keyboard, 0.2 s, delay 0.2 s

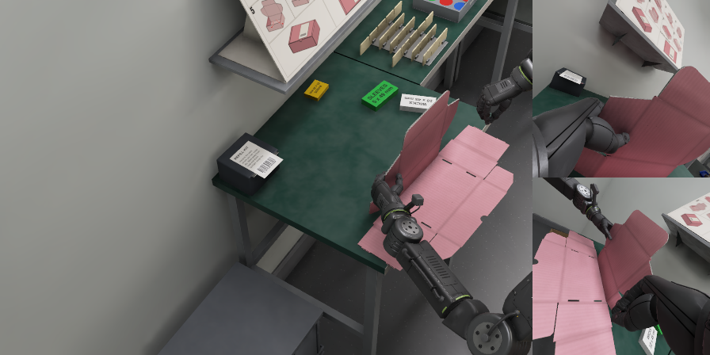R 453 1309 1274, -14 99 -2, -98 -14 -12, 0, tips 13 35 105, 18 43 105, 4 42 105, -11 42 102, -23 44 92. L 210 1312 1105, 52 27 81, 83 7 -55, 0, tips 13 -39 103, 17 -50 106, 3 -52 105, -10 -54 102, -23 -53 92. Base. Camera 2234, -6 76 65, 100 8 0

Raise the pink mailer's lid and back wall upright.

R> a32 f17 s24 q4 l1 thumb -1 -15 8 index 0 9 4 middle 1 3 2 L> a1 w1 k1 l2 index 0 2 0 ring 0 1 0
